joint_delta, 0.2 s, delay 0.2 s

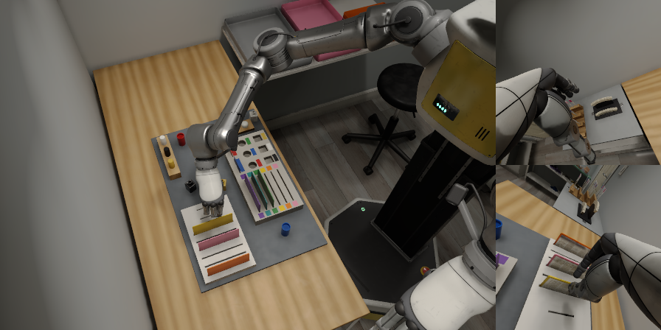R joints 38 55 -47 87 92 -48 -42, 665 -298 119, 4 7 -100, 46 88 8, 2, tips 16 37 134, 17 64 135, 6 47 80, -11 43 71. L joints 72 59 -36 117 66 -103 62, 648 223 557, 0 0 -100, -100 0 0, 104, tips 9 10 133, 25 -112 135, 7 -113 135, -11 -113 131. Torso joints 868. Base. Camera 920 199 1156, -34 -46 -82, -81 59 0

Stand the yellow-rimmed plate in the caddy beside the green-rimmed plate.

R550423515328591400286501t500500500i500500500m500500500r500500500 L500501501502502499502500 B500500500
